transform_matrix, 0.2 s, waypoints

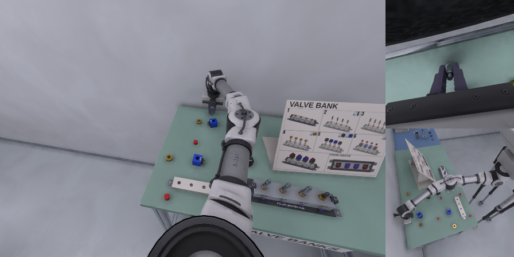R 963 40 28, 11 0 -99, 0 -100 0, 15. Base. Camera 249 15 614, 68 13 -72, 19 -98 0
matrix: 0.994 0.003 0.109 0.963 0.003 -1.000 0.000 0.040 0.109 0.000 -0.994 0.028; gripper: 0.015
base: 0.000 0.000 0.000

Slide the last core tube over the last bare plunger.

matrix: 0.994 -0.023 0.109 0.944 -0.023 -1.000 -0.003 0.032 0.109 0.000 -0.994 0.059; gripper: 0.009
